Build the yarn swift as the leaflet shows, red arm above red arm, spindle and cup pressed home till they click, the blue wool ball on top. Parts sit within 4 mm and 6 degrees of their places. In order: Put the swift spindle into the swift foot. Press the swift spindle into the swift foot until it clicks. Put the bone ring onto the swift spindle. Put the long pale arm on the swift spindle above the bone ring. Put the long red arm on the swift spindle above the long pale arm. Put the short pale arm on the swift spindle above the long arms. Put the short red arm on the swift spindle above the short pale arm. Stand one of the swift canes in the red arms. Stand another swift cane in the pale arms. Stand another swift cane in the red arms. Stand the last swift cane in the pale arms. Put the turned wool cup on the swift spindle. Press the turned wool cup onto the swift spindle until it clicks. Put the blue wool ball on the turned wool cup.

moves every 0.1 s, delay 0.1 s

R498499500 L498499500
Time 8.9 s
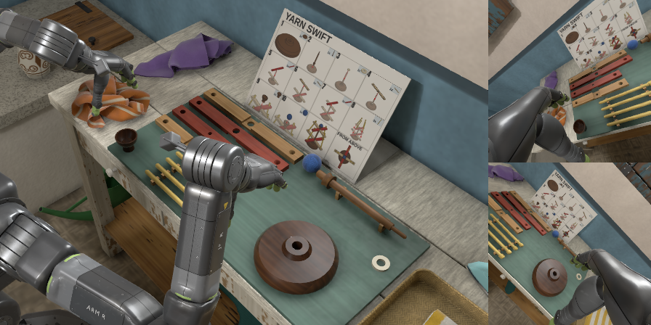C546 R504697418500600500556500583096t515488623i521606624m504606625r487607622l472604602e476713359 L430706499500600500444500417096t515512623i521394624m504394625r487393622l472396602e357681527

R498495499 L498495499e498491497
R498487498e499490499 L498487499e492476494
R497477498501500499500e498480497 L497477498501500499500e488463490
R497473498e496474495 L497473499e489462489
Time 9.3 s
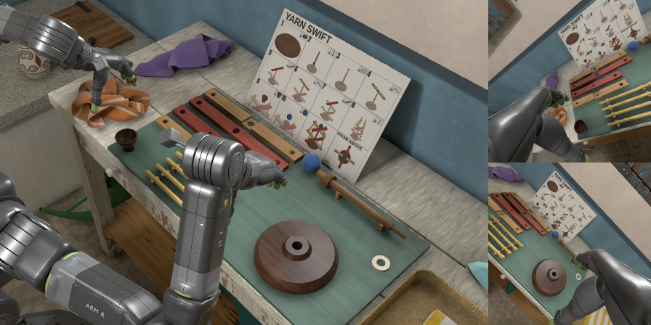C546 R504694418500600500556500583096t515488623i521606624m504606625r487607622l472604602e476711359 L430702499500600500444500417096t515512623i521394624m504394625r487393622l472396602e356677526

R498475500e496473494 L498475500e491466490
R500480502e497477496 L500481501499500500500e493471492
R501489503499500500500e500488500 L500490502e495480495
L500498503e498491498
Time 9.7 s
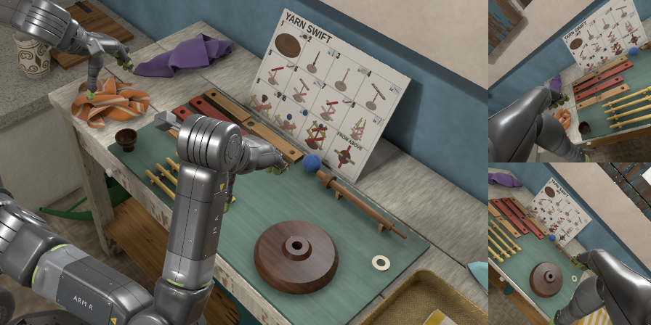C546 R503685418500600501556499583096t515488623i521606624m504606625r487607622l472604602e474700356 L430693499500600500444500417096t515512623i521394624m504394625r487393622l472396602e351662522

R500500502
hold
hold
hold
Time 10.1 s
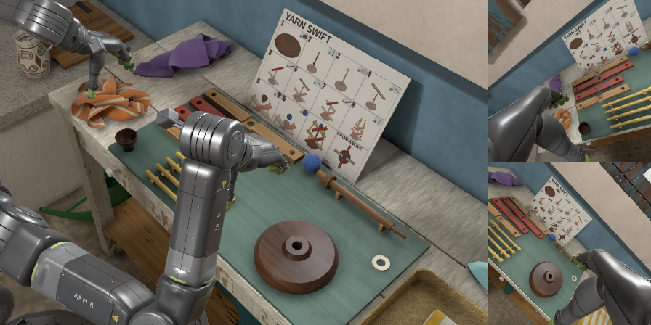C546 R504685418500600500556500583096t515488623i521606624m504606625r487607622l472604602e474700357 L430694499500600500444500417096t515512623i521394624m504394625r487393622l472396602e351660522

R498498500
B500495498
L499499500 B501488496
B502479493
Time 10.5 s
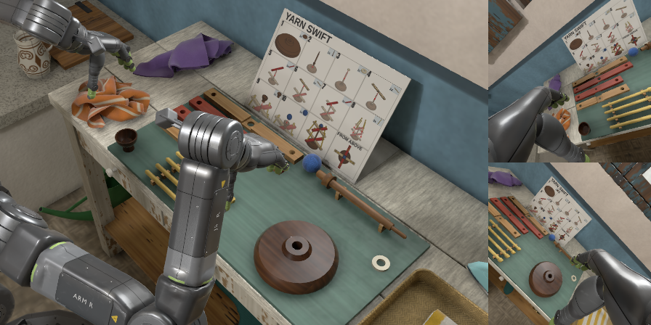C546 R504685417501600500557500582096t515488623i521606624m504606625r487607622l472604602e475700356 L431693499500600500443500418096t515512623i521394624m504394625r487393622l472396602e351660522

B503471490
B504464488
B504458486
B504452484
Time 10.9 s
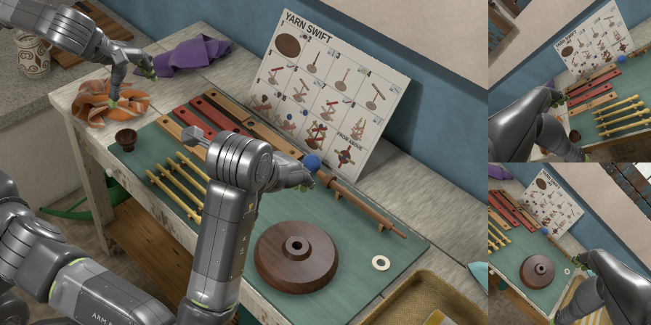C546 R516685406500600500559500581096t515488623i521606624m504606625r487607622l472604602e483700348 L446694489500600500441500419096t515512623i521394624m504394625r487393622l472396602e365660516

B504448482
B505444481
B505443481
B505441481
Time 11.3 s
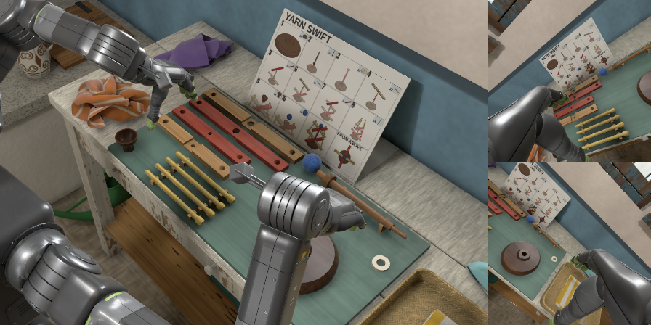C546 R535685386500600500563500577096t515488623i521606624m504606625r487607622l472604602e498700330 L469694473500600500437500423096t515512623i521394624m504394625r487393622l472396602e388660504

B505442481
B505444481
B505447482
R497497502500500500500 B504450483
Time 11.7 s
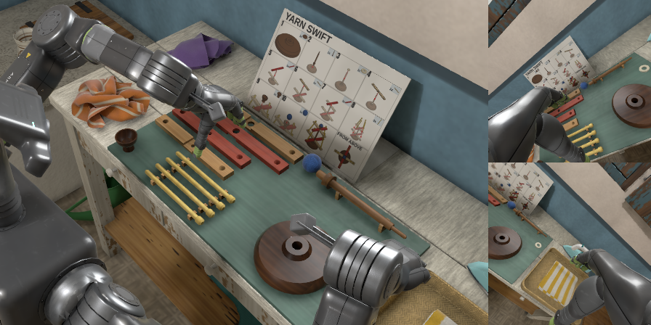C546 R554685363500600500568500574096t515488623i521606624m504606625r487607622l472604602e514699309 L493694454500600500432500426096t515512623i521394624m504394625r487393622l472396602e414660490

R498498501 B504455485
B504462487
B503468489
B502476492
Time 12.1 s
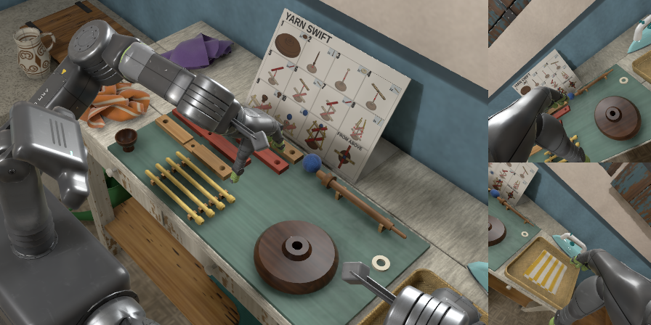C546 R567685345500600500571500571096t515488623i521606624m504606625r487607622l472604602e526699292 L511694438500600500429500429096t515512623i521394624m504394625r487393622l472396602e434660477

B502484495
B501492497
R498498502
hold
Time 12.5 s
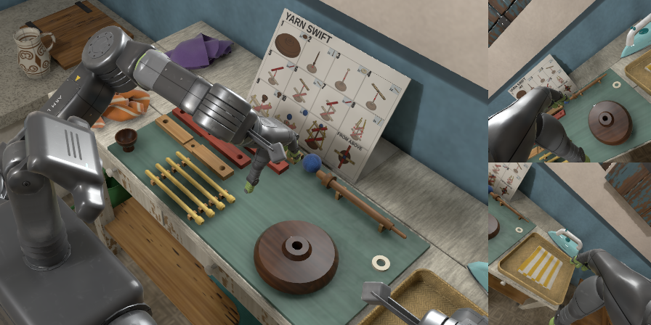C546 R571685339500600500572500570096t515488623i521606624m504606625r487607622l472604602e530699285 L516694433500600500428500430096t515512623i521394624m504394625r487393622l472396602e442660472

hold
hold
hold
hold
